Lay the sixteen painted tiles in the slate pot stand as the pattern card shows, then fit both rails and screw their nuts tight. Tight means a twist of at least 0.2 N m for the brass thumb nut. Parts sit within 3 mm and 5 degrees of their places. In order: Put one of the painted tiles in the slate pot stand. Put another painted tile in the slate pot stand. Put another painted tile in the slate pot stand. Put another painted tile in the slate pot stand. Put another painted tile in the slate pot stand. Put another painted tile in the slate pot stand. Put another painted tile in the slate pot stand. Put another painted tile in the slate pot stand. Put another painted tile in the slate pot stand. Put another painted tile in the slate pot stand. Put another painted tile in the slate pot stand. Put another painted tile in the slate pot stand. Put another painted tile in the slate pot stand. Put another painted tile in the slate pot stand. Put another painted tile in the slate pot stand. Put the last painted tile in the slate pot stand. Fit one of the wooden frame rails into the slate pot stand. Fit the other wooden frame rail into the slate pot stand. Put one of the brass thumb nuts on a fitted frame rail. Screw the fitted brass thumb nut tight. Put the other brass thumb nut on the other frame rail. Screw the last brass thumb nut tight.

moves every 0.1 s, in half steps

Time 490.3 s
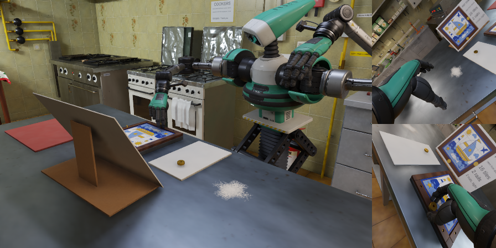C520 R474608541500600499490499400034t515523624i524571625m506571625r490540565l479539559e502557646 L580544444487599492582515555096t515512623i521394624m504394625r487393622l472396602e674551462

R496498500498408500500
R498500500500400498500
R500500500500392498500
R500500498500386498500e467508396
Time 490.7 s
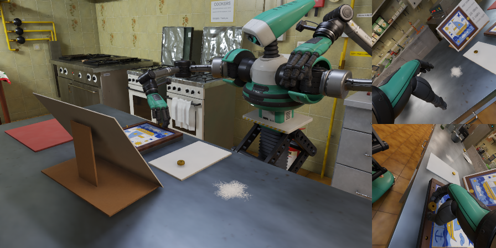C520 R474608541502600499562499422034t515523624i524571625m506571625r490540566l478539559e497560633 L580544444487599491582515555096t515512623i521394624m504394625r487393622l472396602e674552462

R500500498500390498500
R500498498500402498500
R500498498502426498500
R500498500502462500500
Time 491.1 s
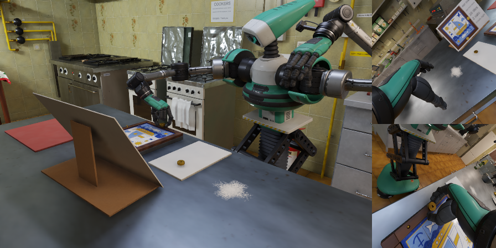C520 R474608541503600500596497474034t515523624i524571625m506571625r490540566l478539559e493561613 L580544443488599492582515555096t515512623i521394624m504394625r487393622l472396602e674552462

R502500502502488500500
hold
hold
hold
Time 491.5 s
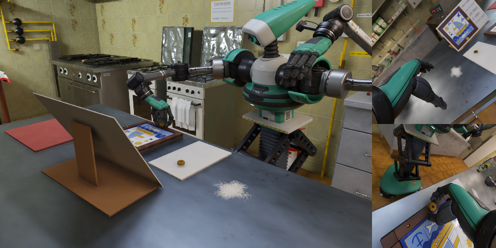C520 R474608541503600501597497475034t515523624i524571625m506571625r490540566l478539559e493561611 L580544444487599492582515555096t515512623i521394624m504394625r487393622l472396602e674552462

R500500500502504500500t500501500i500498500m500498500
R500498500502508502500t500506500i500495500m500495500e499492508
R500498502500516502500t500509500m500495500
R500498504500526500500t500504500i500495500m500495500
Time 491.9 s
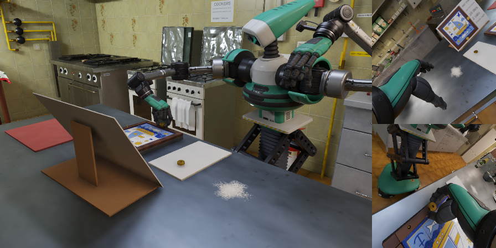C520 R474608541502600501594498467024t515528624i524567625m506567625r490540566l478539559e493560613 L580544443488599492582515555096t515512623i521394624m504394625r487393622l472396602e674552462

R502500502500548500500t500503500i500495500m500495500
R502500502500572500500t500499500i500497500m500498500
R502500504500594500500t502514496i499494498m500494497r500500499l501500499e521494600
R502500504498606500500t504529489i498489496m499487494r500500497l501500497
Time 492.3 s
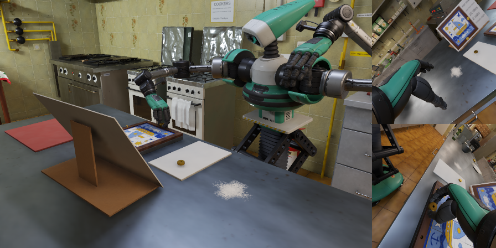C520 R474608541502600501569500427020t515529624i524563625m507565626r490540566l479539559e495560628 L580544443487599492582515555096t515512623i521394624m504394625r487393622l472396602e674552462

R502498502498608502500t504533486i498486494m499484492
R502498500498604502500t504532485i498485494m499482491r500500497
R502498498498598502500t503531486i497484494m499480491r500500497l501501497
R502496498498592502500i497486495e520482537
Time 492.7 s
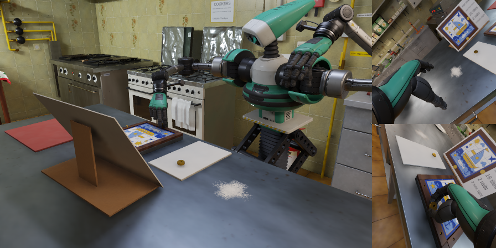C520 R474609541500600500490500400016t515533623i524561624m506565625r490540562l479539555e501558644 L580544443487599492582515555096t515512623i521394624m504394625r487393622l472396602e674552462

R502496498498588500500t503529488i497487496m499481492r500500497
R500498498498586500500t503527489i498488496m500482493r500501497l500500498
R500498498500586500500t502524490i498489496m500484493l500500498
R500498498500594500500t501522492i498490496m499486494r500501497
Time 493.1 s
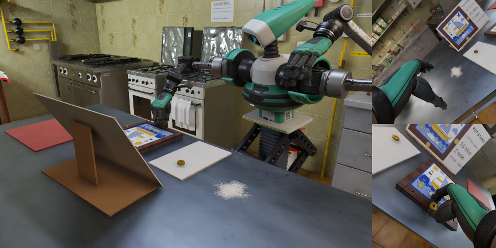C520 R474609541499600500432499427016t515533623i524562625m507566626r490541558l479540553e502556645 L580544443488599492582515555096t515512623i521394624m504394625r487393622l472396602e674552462

R500498496500606502500t501519493i498491497m499487494l500501498
R498498498502614502500t501518494i498492497m499486494r500501498
R498498498502616500500t501517494e465500395
R498498500502608500500t501518494m499487495r499502499l500501499
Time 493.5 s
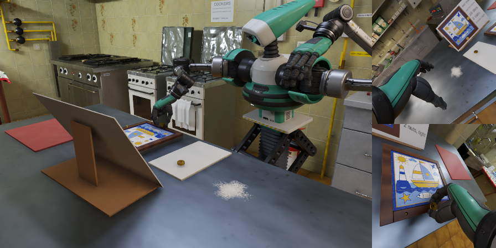C520 R474608540498600500400498491017t515532624i523562625m506565625r490541556l479541551e495557629 L580544443488599492582515555096t515512623i521394624m504394625r487393622l472396602e674551462

R500498502502594502500t501520493
R502498504502564500500t501522492i499491497m500486494l500501500e490502437
R502498504502528500500t500515495i499494498m500489495
Rt500518494i499492498m500487495
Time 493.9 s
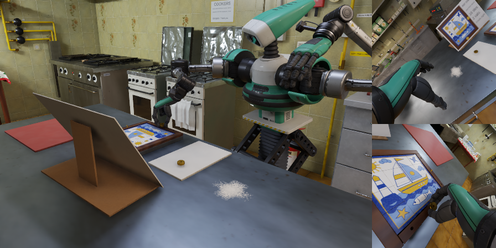C520 R474608540497600502408496538017t515532624i524562625m506565626r490543556l478542551e493558615 L580544443488599492582515555096t515512623i521394624m504394625r487393622l472396602e674552462

Rt501521492i498491497m499486494
Rt501523492i498490497
Rt500511497i499495499m500493498
R502498504500496498500t499500500i500501500m501500500
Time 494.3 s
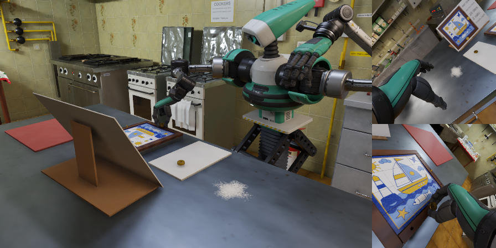C520 R474608540497600502407496538018t516531624i524562625m506565626r490543556l478542551e493558615 L580544443488599492582515555096t515512623i521394624m504394625r487393622l472396602e674552462

R502498504500488498500t500499500m501501500
R502498504500478500500t499498500i500502500m500502500
R502498502500460500500t499498500i500502500m500502500
R502500502500436498500t499497500i500503500m500503500
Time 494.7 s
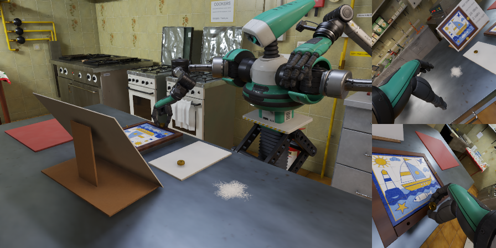C520 R474608540497600502401497516023t515528624i524565625m506568626r490543556l478542551e494557620 L580544443487599492582515555096t515512623i521394624m504394625r487393622l472396602e674552462

R500500502500414498500t499494500i500506500m500504500r500499502l500500502
R502500502500396500500m500503499r500498506l501498505e528494598
R502500502498388500500t500496500r500499504l500498503
R502498502498388498500l501498505
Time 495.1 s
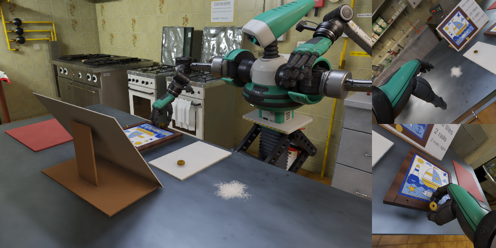C520 R474609541499600501417499444033t515523624i524571625m506571625r490541561l478540555e498557638 L580544444487599492582515555096t515512623i521394624m504394625r487393622l472396602e674552462

R500498502498394498500r501498503l500500503
R500500502498404500500r501498504
R498498502496410500500l500500502e509498515
R496498502496410500500r500500502l501499502
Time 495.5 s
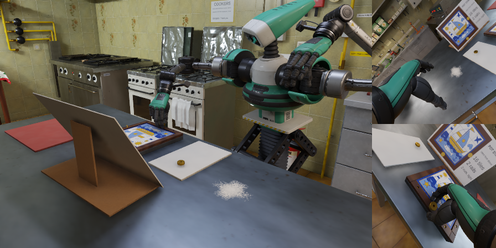C520 R474609541500600501473501404034t515522624i524571625m506571625r491539564l478540558e502557646 L580544443487599492582515555096t515512623i521394624m504394625r487393622l472396602e674552462

R496496500496410500500r499501502
R498500500498406498500
R498498498498396498500
R498500498498386498500e466510412
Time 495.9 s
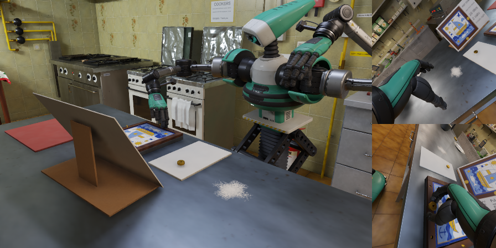C520 R474609541501600500546500411034t515522624i524571625m506571625r490540566l479539559e498560638 L580544444487599492582515555096t515512623i521394624m504394625r487393622l472396602e674551462

R498500498500384498500
R498498498500390498500
R500498498500404498500
R500500498500430498500
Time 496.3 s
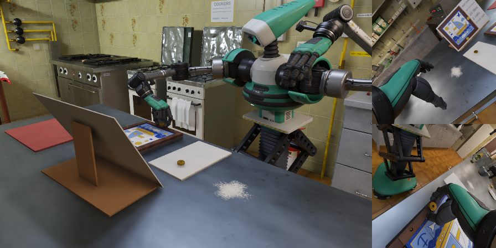C520 R474608541503600501594497466034t515522624i524571625m506571625r490540566l479539559e493561616 L580544443488599492582515555096t515512623i521394624m504394625r487393622l472396602e674551462

R500498498500464500500e497492460
hold
R500500502
hold
hold
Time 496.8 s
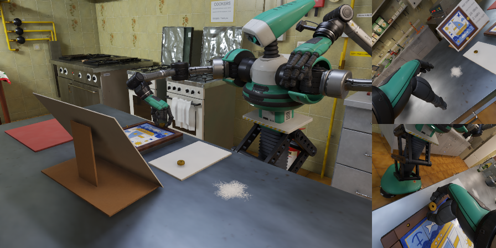C520 R474608541503600501597498476034t515522624i524571625m506571625r490540566l479539559e493560611 L580544444487599492582515555096t515512623i521394624m504394625r487393622l472396602e674552462

hold
R502500500502504500500t500504500i500495500m500495500
R502500500500508500500t500510500m500490500
R502500500500516500500i500495500m500495500
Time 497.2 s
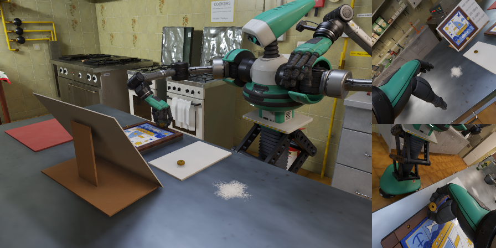C520 R474608541503600501596498471024t515527624i524567625m506565625r490540566l479539559e493560612 L580544443487599492582515555096t515512623i521394624m504394625r487393622l472396602e674552462

R500500502500528500500t500504500i500495500m500495500
R502502502500548500500t500500499i500497500m500499500
R502502502500570500500t502515496i499494498m500492497r500500499l500500499
R502502504500594502500t504529489i498488495m499486493r500500497l500500497e520494598
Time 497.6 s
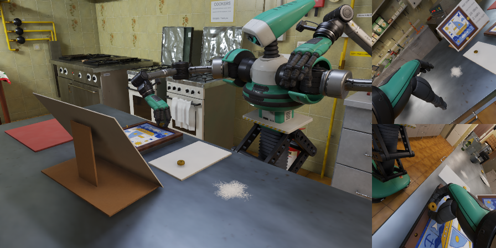C520 R474609541502600501576499435019t513529624i524563625m506563625r490540565l479539559e494561622 L580544443487599492582515555096t515512623i521394624m504394625r487393622l472396602e674552462

R504500504498608502500t506537484i497484494m499482491l501500497
R504500502496608500500t507534485r500500497
R504500500498604500500t507532486r500500497l501501498
R504500498498598500500t507531487i498486495l501500498e526482556
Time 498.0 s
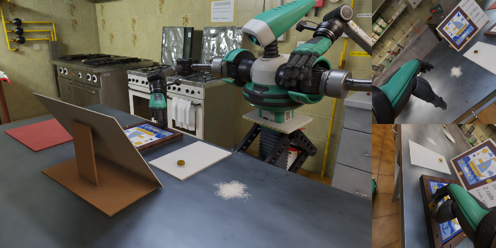C520 R474609541500600500507500400017t513531624i524562625m506563625r490540562l479540556e500559641 L580544444488599492582515555096t515512623i521394624m504394625r487393622l472396602e674552462

R504500498498590500500t505523491i498489496m500486494r500500497l500500498
R506500498498586500500t505520493i498491497m500488495r500501497l500500498
R506500498498588502500t505519493i498492497l500500498
R506500498500590502500t505519494m499488495r500501497l500501498
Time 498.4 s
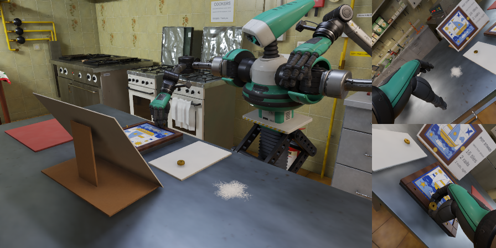C520 R474609541499600499444499417017t514531623i523563625m507564625r490541559l479540553e502557646 L580544444488599492582515555096t515512623i521394624m504394625r487393622l472396602e674552462

R504500496500598500500i499491497r500501498l500501498
R504500494500608500500t505521492i498489496m499486494
R502500494500614502500t505524491i498488496m499485493r500501499l500501499
R500500496502616502500t506525491i498487496m499483493r500501499l500501499e465500393
